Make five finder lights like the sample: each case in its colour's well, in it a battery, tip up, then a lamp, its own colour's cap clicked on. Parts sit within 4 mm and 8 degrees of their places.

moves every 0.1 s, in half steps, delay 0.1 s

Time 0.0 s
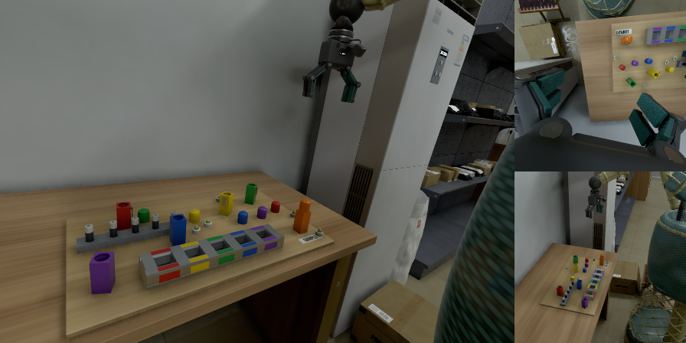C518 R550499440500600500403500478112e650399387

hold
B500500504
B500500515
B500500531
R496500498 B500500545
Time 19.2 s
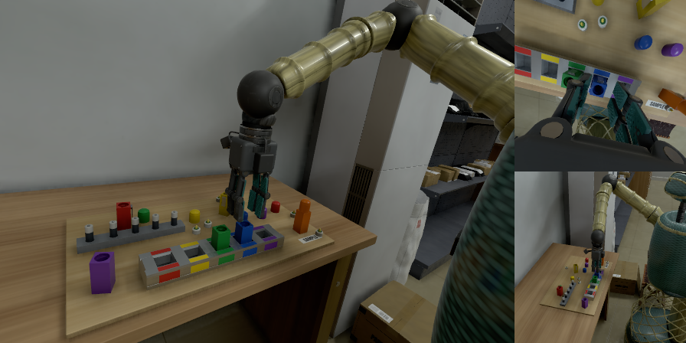C518 R501557377500600500584500554040e587447442

R471494591500570500500e522492505
R469500594500580500500e514490501
R469502592502582500500e508490498
R469506590502576500500
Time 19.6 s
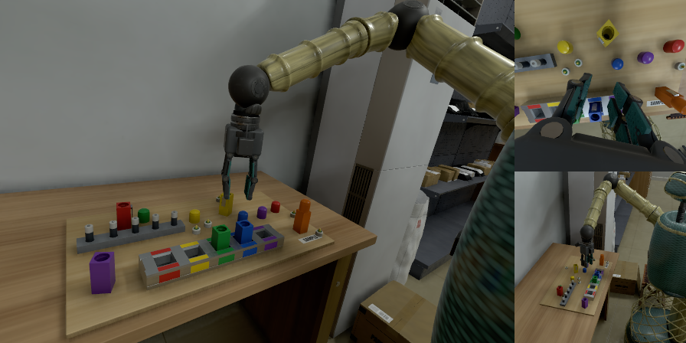C518 R494556396500600499600500509040e592446444

R471510583502564500500
R481520561502540500500
R488526533502516502500
R495522514
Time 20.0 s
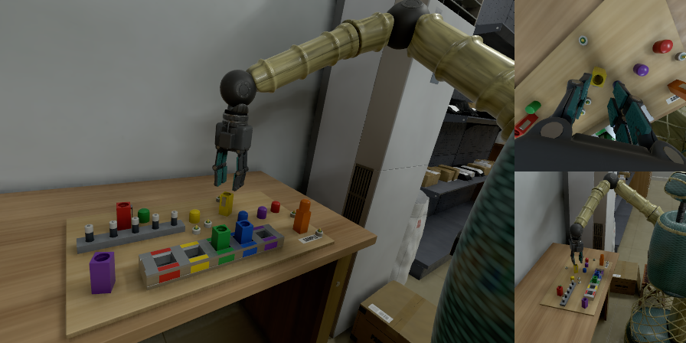C518 R488558414501600500593499463040e591446444

R500514504e498512506
R500506498500500500500
hold
hold
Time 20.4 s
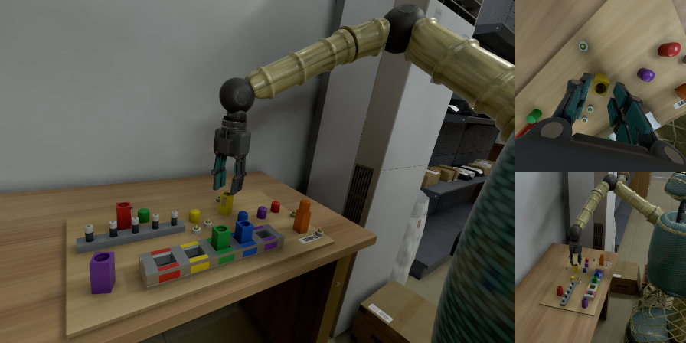C518 R488562416500600500592500462040e591449445

hold
R500504500500498500500
R500508500500496500500
R498514500
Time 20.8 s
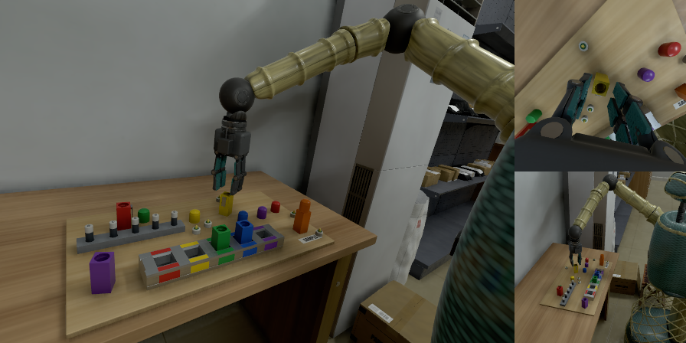C518 R488562415500600500593500462040e590449445

R498520500
R500526500
R500528498
R500524498
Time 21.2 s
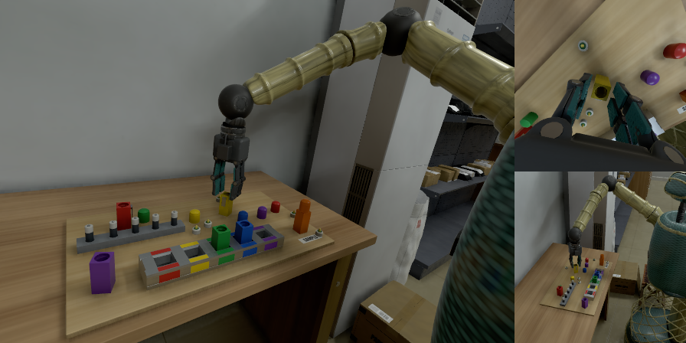C518 R488566416500600500593500463040e589451445

R500516500
R500508500
hold
hold
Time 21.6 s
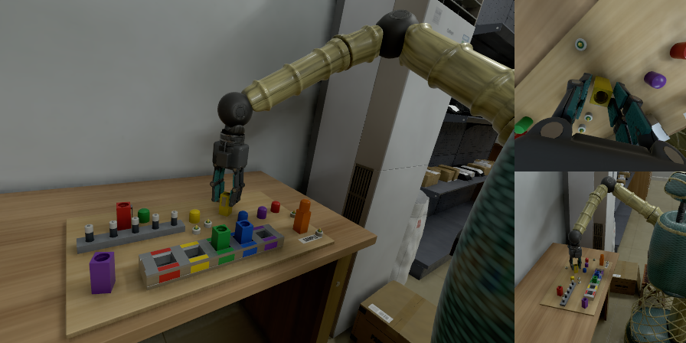C518 R488570415500600500593500463040e587452445

hold
R500500500500498500479
hold
hold
hold
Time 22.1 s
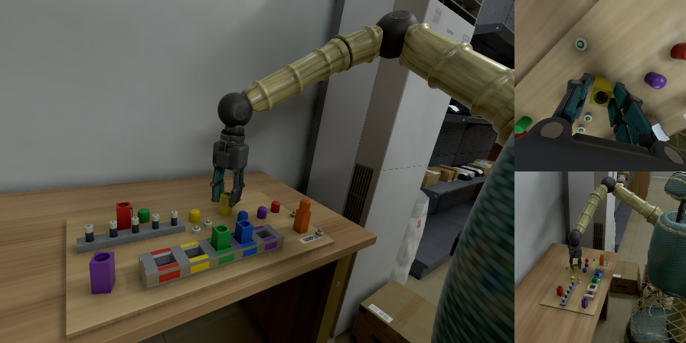C518 R488570415500600500593500464040e587452445

hold
hold
hold
hold
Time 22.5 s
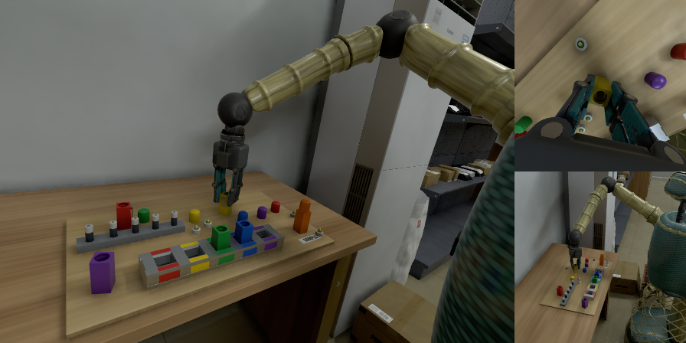C518 R488570415500600500593500464028e587452445

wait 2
R500480500
R500460498500502500500e514484499
R500444492500504500500e516478495
R499440484500510500500e513470487
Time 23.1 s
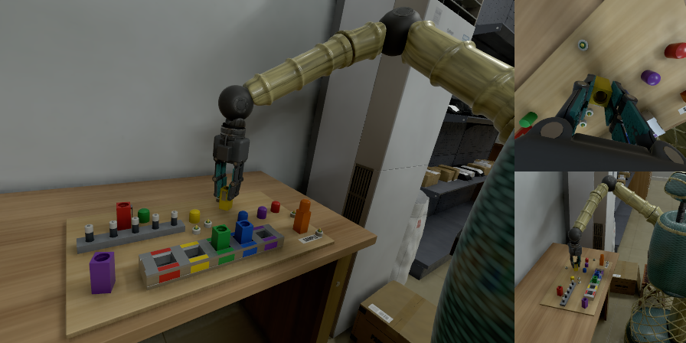C518 R488565415500600500593500463028e589450445

R494444472500524500500e501460474
R492452458500538498500e490456465
R491462447500556498500e480452455
R489472441500570500500e475448447
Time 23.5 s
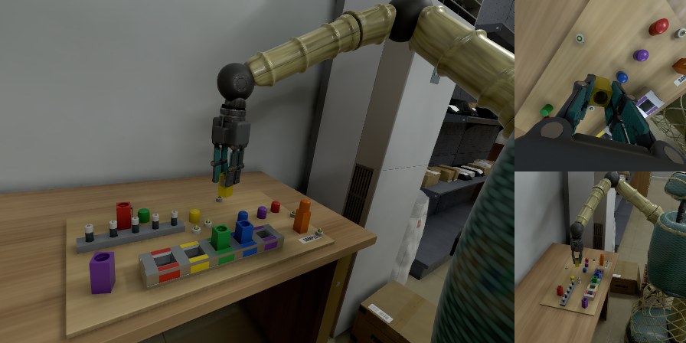C518 R486553408500600500582500443027e590442440

R489482437500578500500e469446438
R489486435500582500500e466446430
R489490435500582500500
R489494435500582502500
